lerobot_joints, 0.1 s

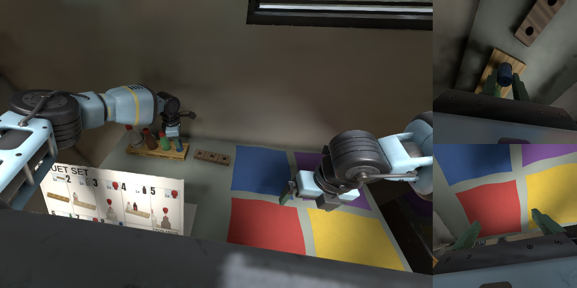R joints 126 48 -122 134 -91 69 -98, 330 -205 983, 0 0 -100, 0 -100 0, 110. L joints 102 28 -114 62 101 -66 -43, 590 251 877, 0 -2 -100, -97 -25 1, 31. Torso joints 488. Base. Head 8 48. Camera 130 11 1409, 66 9 -74, 14 -99 0
{"right_j1.pos": 125.6, "right_j2.pos": 48.5, "right_j3.pos": -121.9, "right_j4.pos": 133.9, "right_j5.pos": -91.1, "right_j6.pos": 69.1, "right_j7.pos": -98.1, "right_grip.pos": 100, "left_j1.pos": 101.8, "left_j2.pos": 27.7, "left_j3.pos": -113.9, "left_j4.pos": 61.8, "left_j5.pos": 101.1, "left_j6.pos": -66.3, "left_j7.pos": -43.3, "left_grip.pos": 28, "t1.pos": 487.8, "forward.pos": 0.0, "left.pos": 0.0, "turn_left.pos": 0.0, "pan.pos": 8.0, "tilt.pos": 47.9}

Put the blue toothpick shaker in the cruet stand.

{"right_j1.pos": 125.6, "right_j2.pos": 48.5, "right_j3.pos": -121.9, "right_j4.pos": 133.9, "right_j5.pos": -91.1, "right_j6.pos": 69.1, "right_j7.pos": -98.1, "right_grip.pos": 100, "left_j1.pos": 101.2, "left_j2.pos": 27.4, "left_j3.pos": -113.8, "left_j4.pos": 61.3, "left_j5.pos": 100.9, "left_j6.pos": -65.9, "left_j7.pos": -43.5, "left_grip.pos": 25, "t1.pos": 487.8, "forward.pos": 0.0, "left.pos": 0.0, "turn_left.pos": 0.0, "pan.pos": 7.9, "tilt.pos": 47.9}
